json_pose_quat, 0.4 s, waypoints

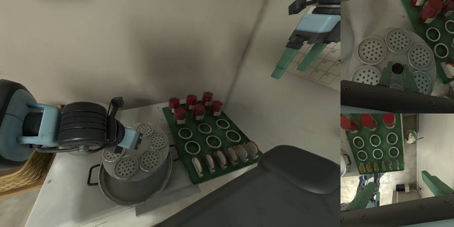R 336 -482 361, 0 0 -100, 0 -100 0, 110. L 449 -19 149, 36 -33 -87, -68 -73 0, 23. Base. Camera 177 -34 496, 67 -30 -68, -41 -91 0
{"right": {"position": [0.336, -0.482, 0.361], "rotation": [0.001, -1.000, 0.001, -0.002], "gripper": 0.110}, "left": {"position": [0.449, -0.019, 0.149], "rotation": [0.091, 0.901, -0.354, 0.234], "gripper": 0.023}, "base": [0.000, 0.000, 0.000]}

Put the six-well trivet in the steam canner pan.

{"right": {"position": [0.337, -0.482, 0.361], "rotation": [0.000, -1.000, 0.001, -0.002]}, "left": {"position": [0.418, -0.001, 0.121], "rotation": [0.091, 0.902, -0.354, 0.231], "gripper": 0.000}}
